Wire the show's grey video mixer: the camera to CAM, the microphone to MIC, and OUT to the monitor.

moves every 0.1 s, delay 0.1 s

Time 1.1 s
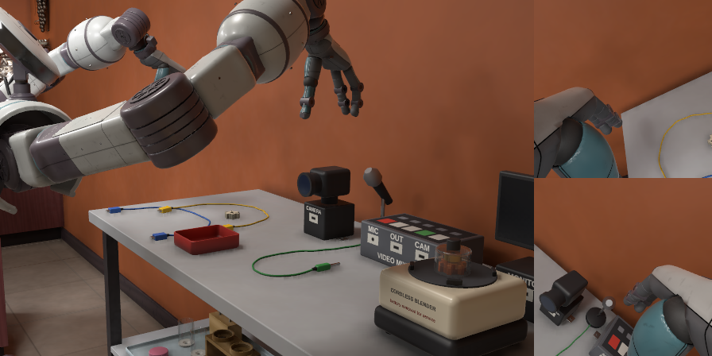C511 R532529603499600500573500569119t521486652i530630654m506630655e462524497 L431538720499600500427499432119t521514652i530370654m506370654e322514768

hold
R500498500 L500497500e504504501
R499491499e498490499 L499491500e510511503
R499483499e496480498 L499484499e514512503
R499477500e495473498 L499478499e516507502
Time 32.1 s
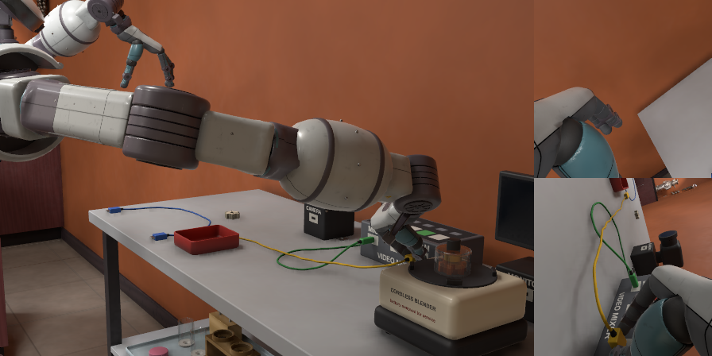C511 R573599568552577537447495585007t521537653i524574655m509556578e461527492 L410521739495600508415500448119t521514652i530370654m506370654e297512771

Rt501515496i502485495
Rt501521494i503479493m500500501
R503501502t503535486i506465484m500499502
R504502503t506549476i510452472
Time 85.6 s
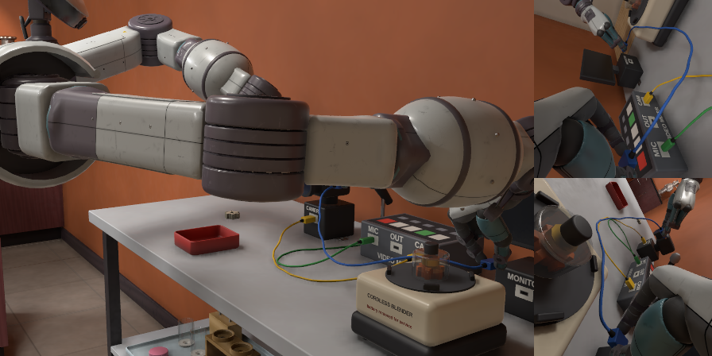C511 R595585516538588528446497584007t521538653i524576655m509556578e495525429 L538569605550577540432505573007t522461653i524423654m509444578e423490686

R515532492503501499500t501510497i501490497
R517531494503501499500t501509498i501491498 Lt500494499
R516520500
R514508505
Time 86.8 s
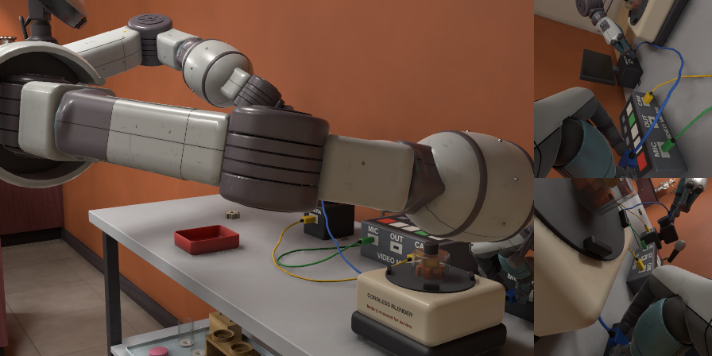C511 R604599515540586531447494585007t521538653i524576655m509556578e501529435 L538569605550577540432505573007t522461653i524423654m509444578e423490686

R502500501495499501500
R504500502i502490497
R504500502i501491498e503496504
R503500503 Lt499493498
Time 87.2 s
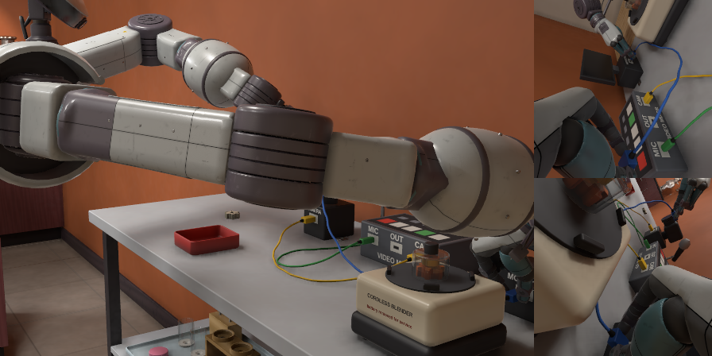C511 R605599516539588528446497584007t521538653i524576655m509556578e503528437 L538569605550577540432505573007t522461653i524423654m509444578e423490686

R503500503
hold
Rt500510497i502489497
Rt500512496i502487496
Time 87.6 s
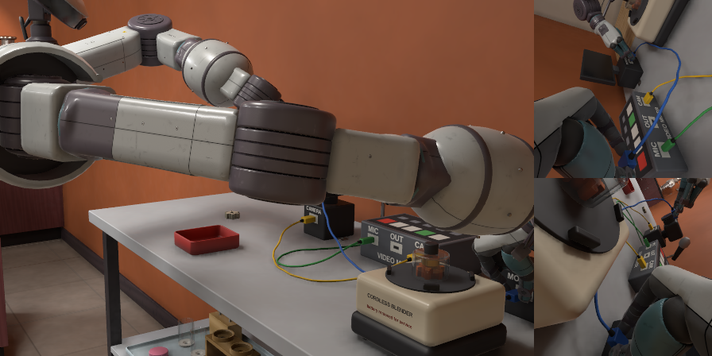C511 R606599516539588528446497584007t522539653i523576656m509556578e503528438 L538569605550577540432505573007t521461653i524423654m509444578e423490686

Rt500514496i502485495
R502500501t500520494i503479493m500500501
R503501502t503534486i507466485m500499503
R504502503t506548476i510453473m500500502
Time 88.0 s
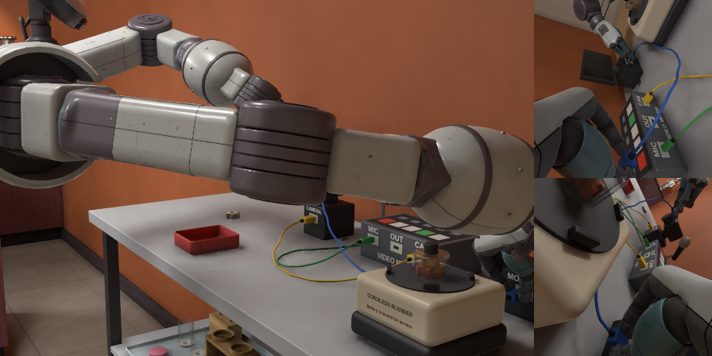C511 R606599516539588528446497584006t521539653i524575655m509556579e503528438 L538569605550577540432505573007t521461653i524423654m509444578e423491686

R505502503i510452473
R506503504t506548476m500500499
R507503505t506547476i510452472m500500499
R508504505500500500500i510451472
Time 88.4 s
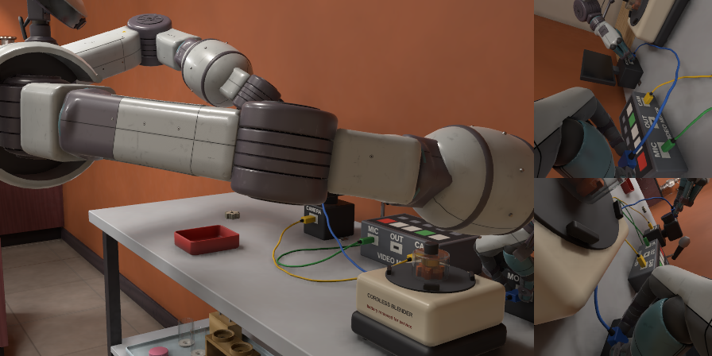C511 R607599517539588528447497584004t522541652i524575655m509555580e504528439 L537569605550577540432505573007t521461653i524423654m509444578e423491686

R509505506
R510506507
R510507507
R510507506
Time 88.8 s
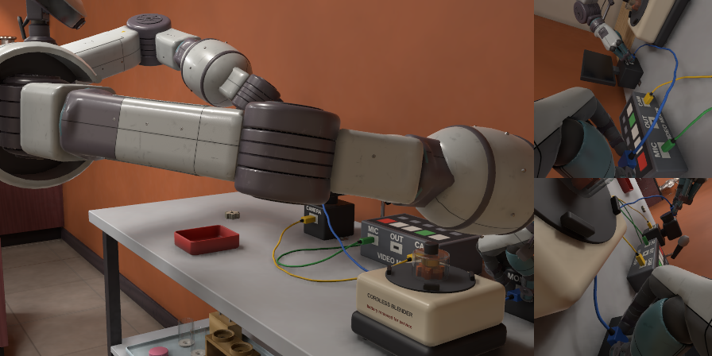C511 R608599517538588528446497584004t522541652i524575655m509556579e506528441 L537569605550577540432505573007t521461653i524423654m509444578e423491686

hold
R509507506 L503503501500500500500t502493499
R505506504
R501504501
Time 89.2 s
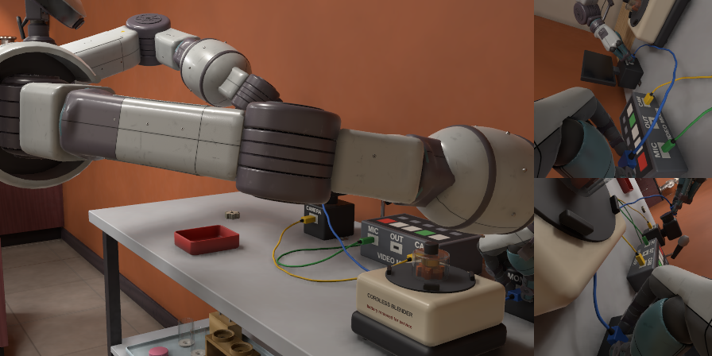C511 R608599517538588528446497584004t523541652i524576655m509556579e506528441 L537569605550576540432506573007t521461653i524423654m509444578e423491686

R498502500
R496500499
R496500499
hold
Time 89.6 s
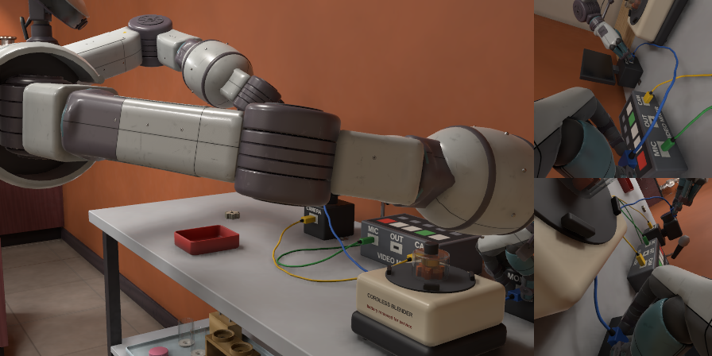C511 R608599517539588528446497584004t521541652i524575655m509556579e504528439 L538570605550577540432505573007t522461653i524423654m509444578e423491686

hold
R497500500t503525491i505473489
R498500500t501500500i500499500
R498500500t500499500i500501500
hold
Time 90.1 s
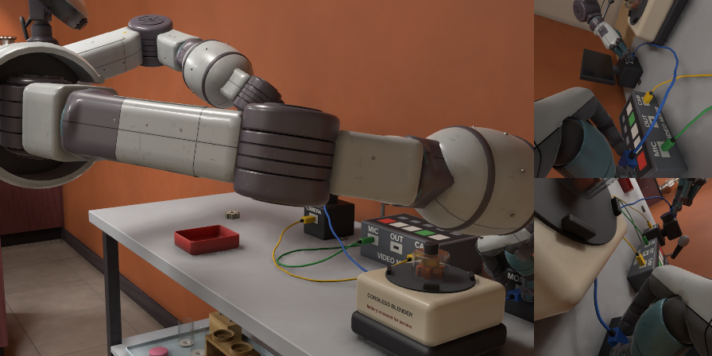C511 R607599517539588528447497584008t521538653i523577656m509556579e504528439 L538569605550577540432505573007t522461653i524423654m509444578e423491686

Rt500501499i500500499
R499499499t501501500i500501500 L502501498
R498498499t501497500i499505500m500500501 L509507486500502500500
R497497498t501493500i499508499m500499506 L517515471500505500500e524508481
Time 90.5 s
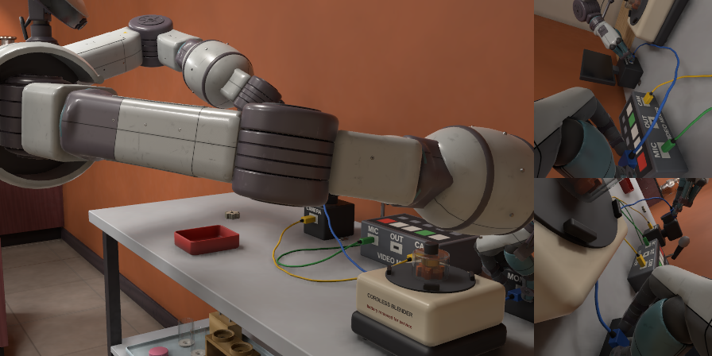C511 R607598517539588528446497584010t521536653i523579655m509556579e504528439 L539570603550577540433506574007t522461653i524423654m509444578e425492684

R495494495t501489500i499509499m500499505 L524521459501506500500e533514473
R493488493t500493500m500499509 L527524454501507500500t500492498i501507499e536518468
R493473495t500497500i500502500m500500507 L527524453500507500500t500490497i501509498e534519467
R495456498t500501500m500500506 L526523456500507499500t501489496i502511497e531519467
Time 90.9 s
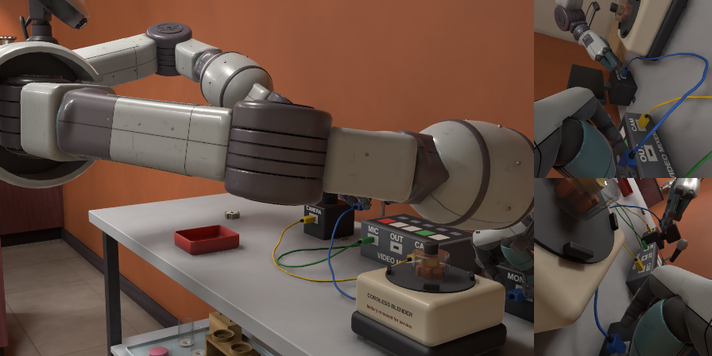C511 R604595515539588527447497584023t522528653i522588654m509554588e502527436 L549579586553577536440504580007t521460653i524423655m509444578e437496674

R496442499e498492496 L522518463500506499500t501487496i502513496e525516471
R493438497m500500502e495487493 L516515471500505499500t502486496i502515496e519513478
R483441490500500501500e487487485 L509509484t502484495i502516495
R471445483500500501500t499497500i499503500e479491477 Lt502487496i502513496
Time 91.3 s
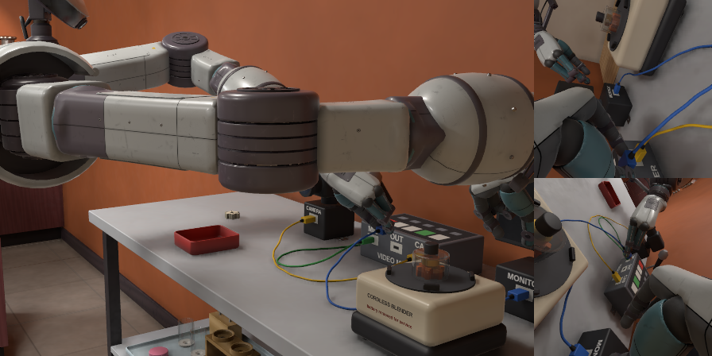C511 R600566513539588528447497584022t522529653i523588654m509554592e497521430 L558587571556576532446504584006t521460653i524423655m509444578e449503660

R458460476t500494500i499505500 Lt502489497i502512497
R449473471499499502500i499505500 L499498500t501494498i501506498
R445486468
R444494467
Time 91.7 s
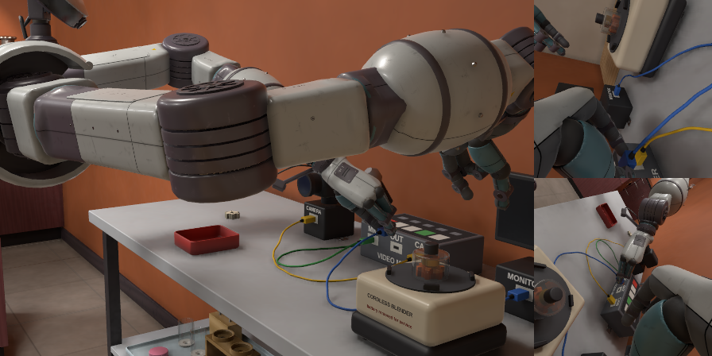C511 R583553503538589526446498584029t522523653i522593655m509554593e486521419 L558587571557576532446505584007t521461653i524423655m509444578e449504660

R443501467500500502500e450514466 Le501500500
R442505467500499503500e449516470
R443511468499499503500e448516473 Le501500500
R447519470e448512477
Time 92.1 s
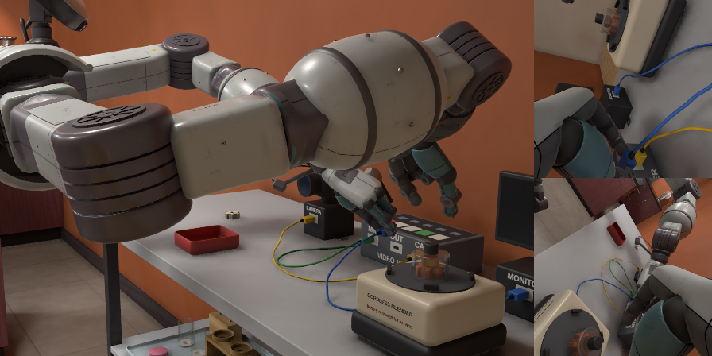C511 R555555486536590526446498584030t522523653i522593655m509554593e458529401 L558587571557576532446505584007t521461652i524423654m509444578e449504661

R460536477e455511483
R475551485500499502500e468507489
R490558494e484503495
R500557500e496502499
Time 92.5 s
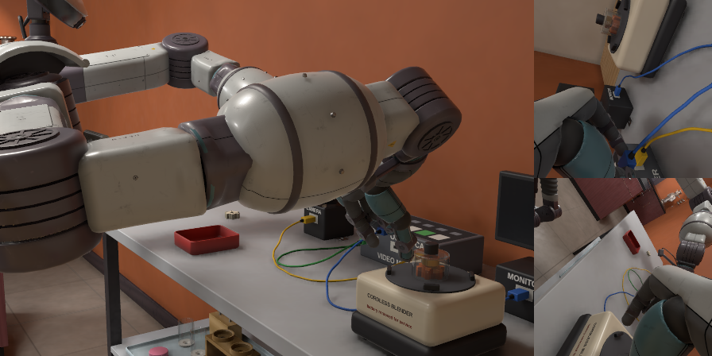C511 R542574479535590526446497584030t522523653i522593655m509554593e443532396 L558587571557576532446505584007t521461652i524423654m509444578e449504661

R502547501
R500535500500500501500
R499523500
R499515500
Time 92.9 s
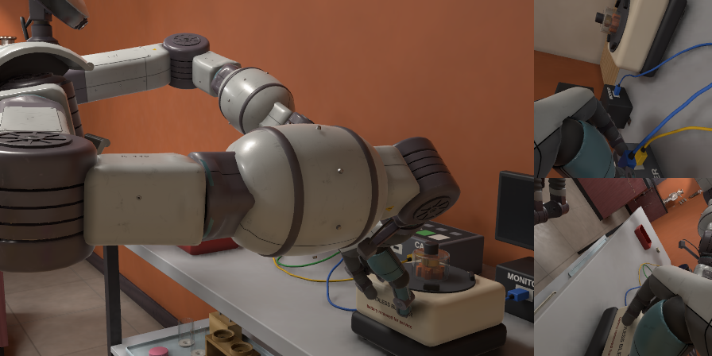C511 R543590480534591526446496584030t522523653i522593655m509554593e444532396 L558587571557576532446505584007t521461652i524423654m509444578e449504661

R499508500
hold
hold
hold
L498511507498500501500
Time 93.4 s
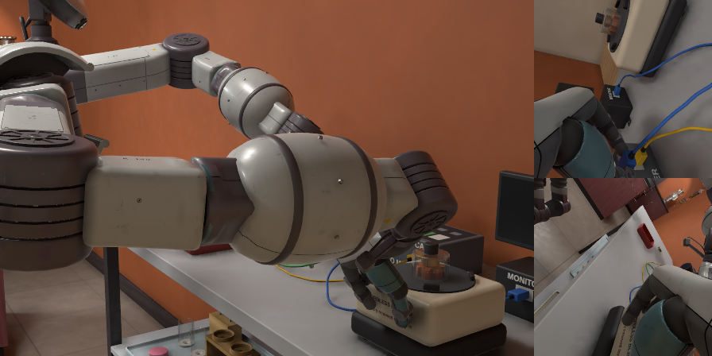C511 R543593480534591526446496584030t522523653i522593655m509554593e444532396 L558587571557576532446505584007t521461652i524423654m509444578e449504661

L497523515497499501500
L498530522496499501500t502493498i501507498
R501500501 L501529523496500501500t502494499
L506519519498500501500
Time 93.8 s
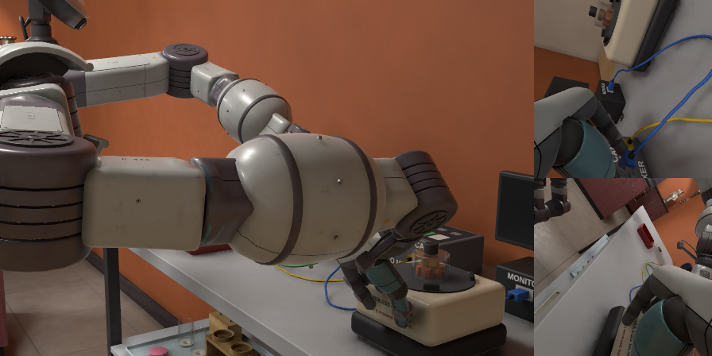C511 R543593480534591526446496584030t522523653i522593655m509554593e444532396 L557597578555578529445508583007t521461652i524423654m509444578e446514667

L511508512t501493499i501506499
L508501505t501492498i501507499e502497497
Lt501493498i501506498e501496498
L500500500i501507498
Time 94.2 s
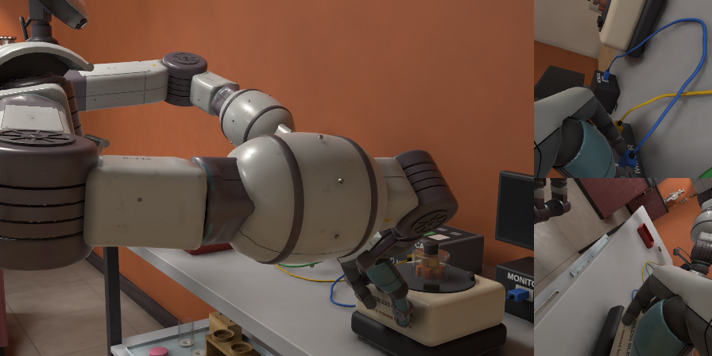C511 R543593480534591526446496584030t522523653i522593655m509554593e444532396 L561600582555579528445508583007t522461653i524423655m509444578e446514667

hold
hold
hold
hold
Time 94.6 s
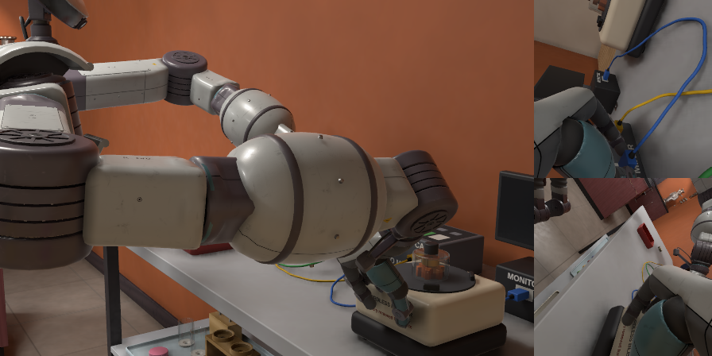C511 R543593480534591526446496584030t522523653i522593655m509554593e444532396 L561600582555579528445508583007t522461653i524423655m509444578e446514667

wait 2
L499500500
hold
L500500499
hold
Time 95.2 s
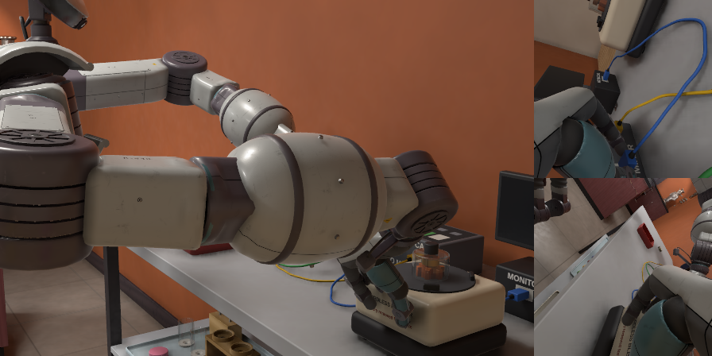C511 R543593480534591526446496584030t522523653i522593655m509554593e444532396 L560600582555579528445508583007t522461653i524423655m509444578e446514667

hold
L501500501500501500500
L502499503501502500500
L503499503
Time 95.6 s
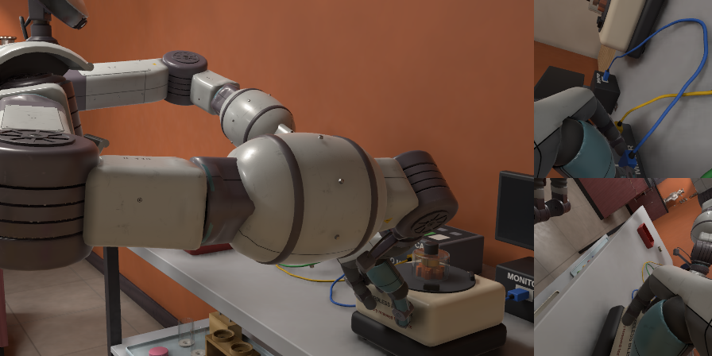C511 R543593480534591526446496584030t522523653i522593655m509554593e444532396 L561600582555579528446508584007t522461653i524423655m509444578e446513667

L503500502
L504501502
L504500503
L503500503501500500500t500493498i501508498
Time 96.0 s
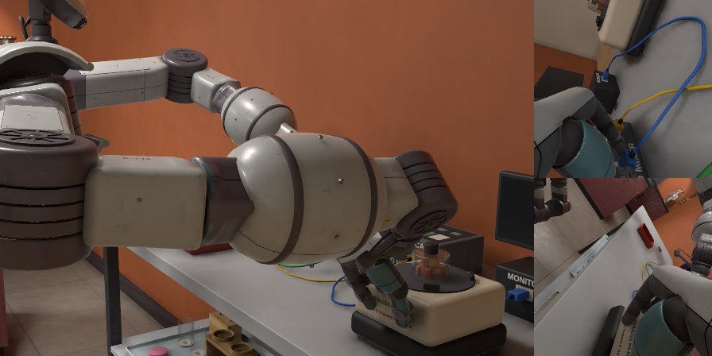C511 R543593480534591526446496584030t522523653i522593655m509554593e444532396 L562600583555579528447508584007t522460653i524423655m509444578e446513666

R500500500 Lt499491498i501510498
Lt500489497i502511497
Lt500488497i502513496
Lt501481494i503519493m500500501
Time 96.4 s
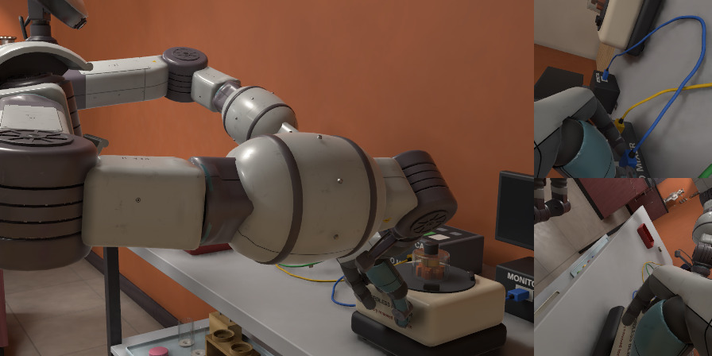C511 R543592480534591526446496584030t522523653i522593655m509554593e444532396 L562600583555579528447507585006t522460653i524423655m509444578e447512666

L503501503t503466487i506532486m500501502
L505502504t506454477i509544476
L506503505t505453477
L507503506t505453476i509544475m500499499
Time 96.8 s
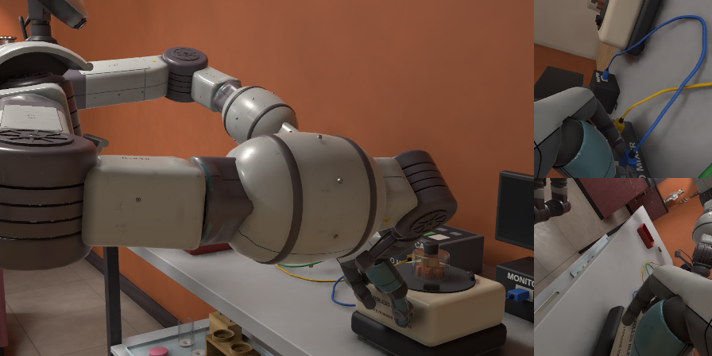C511 R543592480534591526446496584030t522523653i522593655m509554593e444532396 L563600583555579528447507585004t522459652i524425654m509445580e447512666

L508504507i509545475
L510504507
L510504507
L511505508
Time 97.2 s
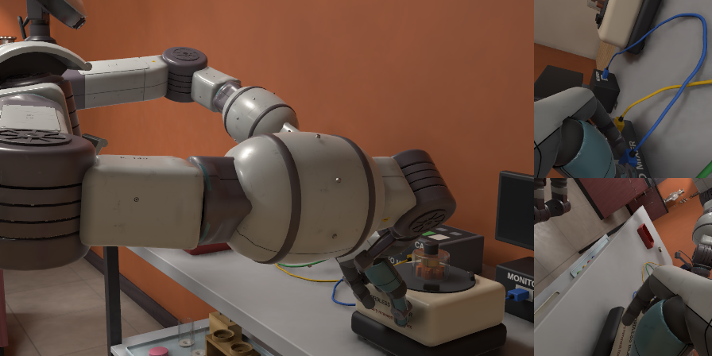C511 R542592480534590526446497584030t522523653i522593655m509554593e444532396 L563600584555579528447507584004t523459652i525424654m509444579e447512665

L512506509
L513506510
hold
L510506507
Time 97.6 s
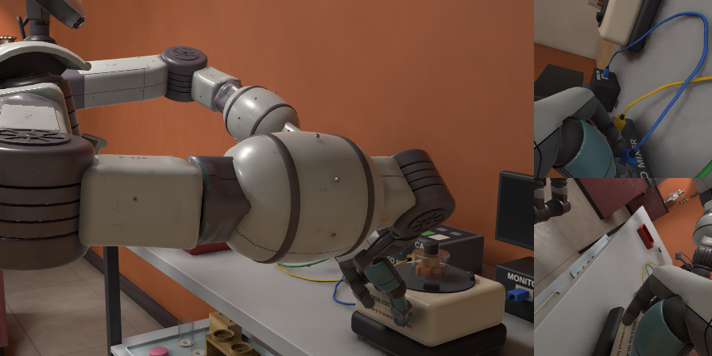C511 R542592479534590526446497584030t522523653i522593655m509554593e444532396 L564600584555579528447507585004t523459652i525424654m509444579e447512665

L506505504500499500500
L502503502
L499502500
L497501498
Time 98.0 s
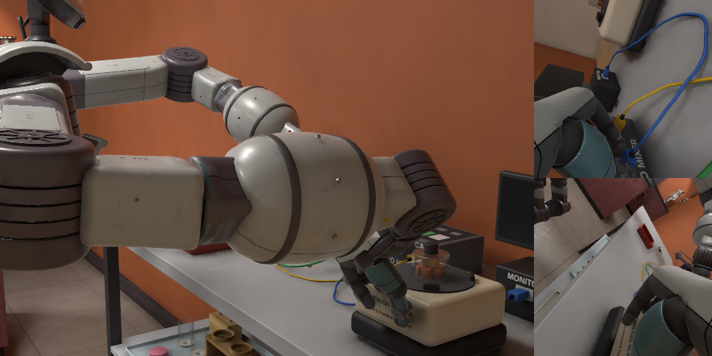C511 R543592480534591526446496584030t522523653i522593655m509554593e444532396 L564600584555579528447507584004t522458652i525424654m509444579e447513666

L497501498
Le500496499
Lt508455477
L498500499
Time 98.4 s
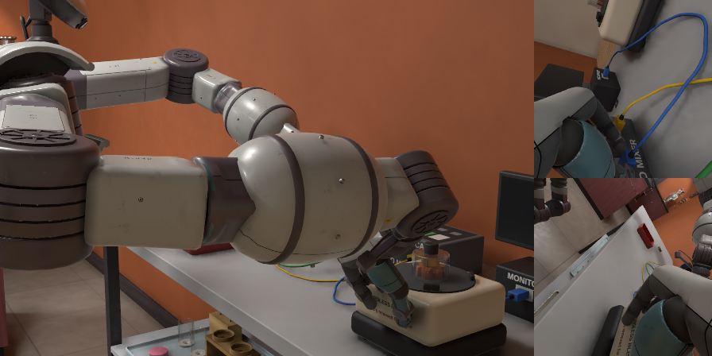C511 R543592480534591526446496584030t522523653i522593655m509554593e444531396 L563600584555579528446507584004t521458652i524424654m509444579e447512666

R500500500 Lt506465485i507536483
R504500503 Lt502487496i502513496
R509500505 L499500499t500501500i501500500
R513500507e514501505 Li501500500
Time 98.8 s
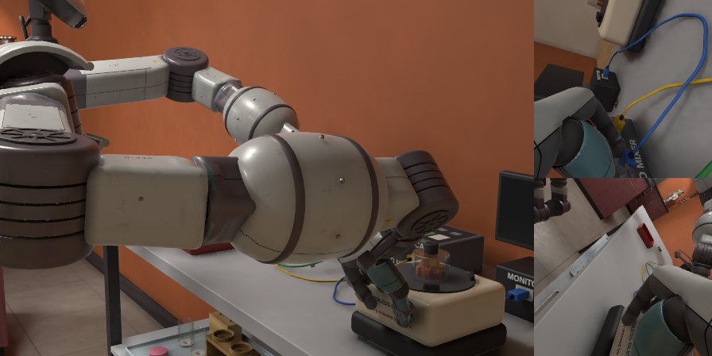C511 R544593480534591526446496584030t522523653i522593654m509554593e446531397 L563600584555579528446507584005t520459652i524423655m509444579e447512666

R517500509e517500506 Li500500499
R521501512t496500501e519498507 Lt501499500i500499500
R525502514t495505500i496495499m500500499e520499508 L502501501t501501500i500497500
R527503516t495514498i497486498m500500497 L502501501t501507499i499493500m500501504
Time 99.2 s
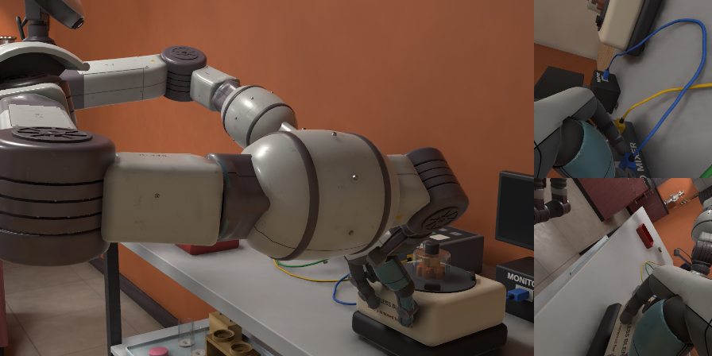C511 R546592481532591525444496583029t529525653i527594655m509554593e451531399 L562599583555578528447507584009t520462653i524421655m509444579e447512665

R527503516t494524494i498474494m500499496 L501501500t501512500i498491500m500502508
R525503514t494528492i499466491m500500496 L498499499t501509500m500502509
R522502510t493515496i498472493m500500496 L495493497t500503501i499498500m499500508
R515502504t494497501i497485497m500500496 L491487494m499500506
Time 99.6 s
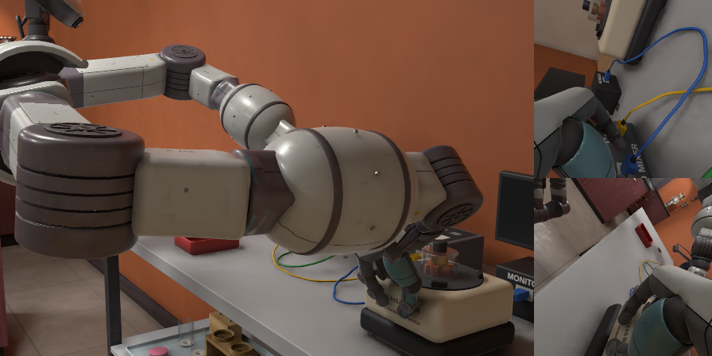C511 R550592485530592526443496582000t528551647i528582653m509554588e457530401 L560597583555578528447507584022t521472652i522412655m509446588e446510667

R506502499t495485505i496502501m500500496 L486482490m500500503
R497497495t495482505i496511503m500500496 L481476489m500500502
R491490493t496484503i497513503m500500496 L476471489
R487478493t497489502i498511502m500500497 L473469490e490474505
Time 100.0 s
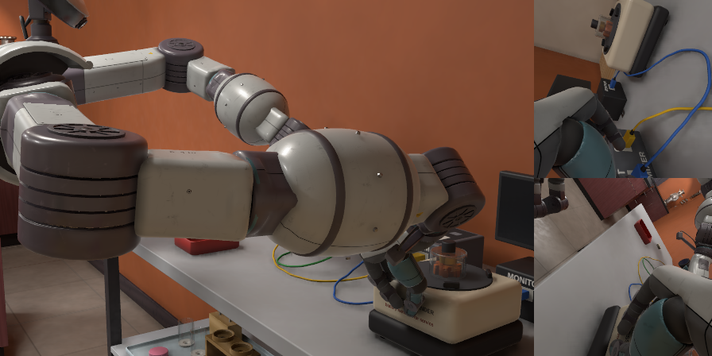C511 R551592484533591526445496583009t523537651i524580653m509554583e452531399 L553588579555579528446507584022t521471653i522412655m509446592e442503670

R486468493i499506502m499502509 L472468490e490471503
R489460492t499493501i499506501 L473470490
R492457494t500493501i499506501m500500508 L475471491
R495458497m500499504 L479477493
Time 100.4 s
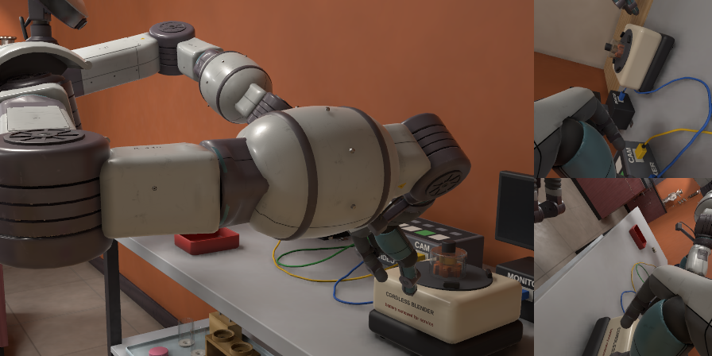C511 R545576481534590526446497584025t521527653i522590655m508555590e446531397 L541574574555578528447507584022t521471653i522412655m508446592e438493672

R497461499m500500502e502502501 L485482495
R499470499m500500501 L492491497
R500481499
R500492500
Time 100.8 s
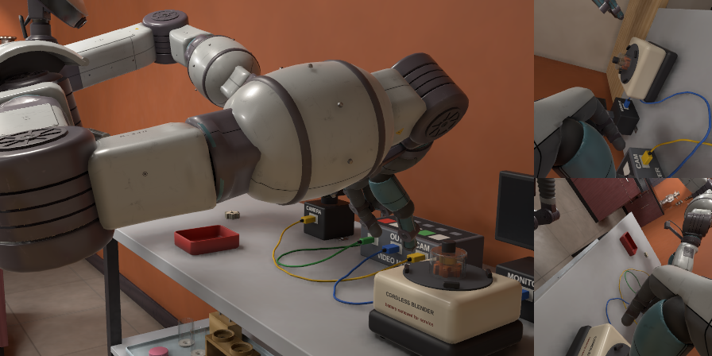C511 R544561480534590526446497584030t522523654i522593655m508554592e447531397 L535568572555579528447507584022t521471653i522412655m508446592e436489672

hold
R500500500
hold
hold
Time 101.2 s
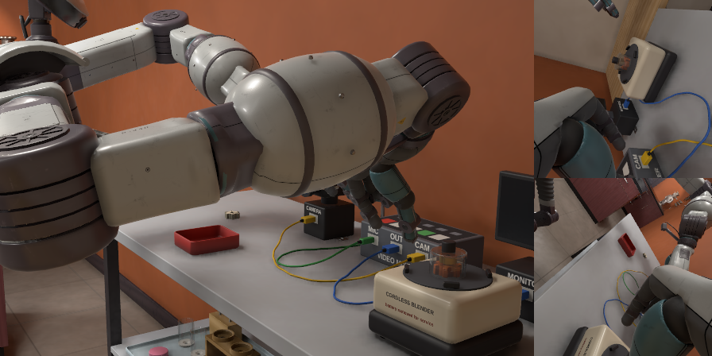C511 R544560480534591526446497584030t522523654i522593655m509554592e447531397 L536568572555579528447507584022t521471653i522412655m508446592e436488672

hold
hold
hold
hold
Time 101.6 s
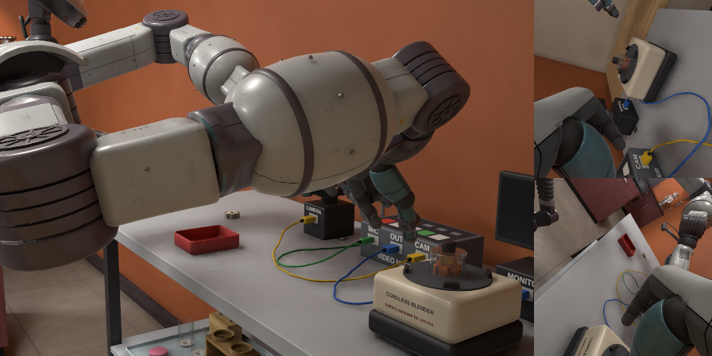C511 R544560480534591526446496584030t522523654i522593655m509554592e447531397 L536568572555579528447507584022t521471653i522412655m508446592e436488672

hold
hold
hold
hold
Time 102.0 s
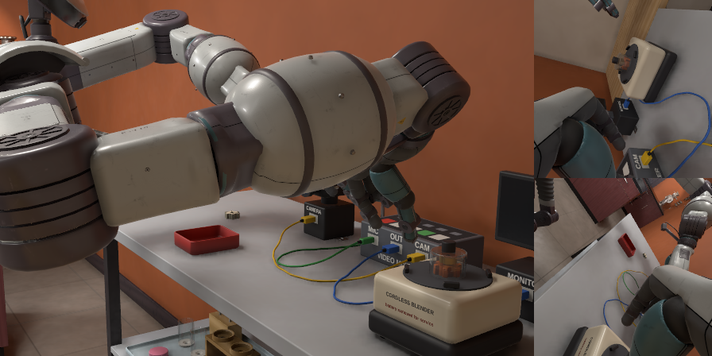C511 R544560480534591526446496584030t522523654i522593655m509554592e447531397 L536568572555579528447507584022t521471653i522412655m508446592e436488672

done
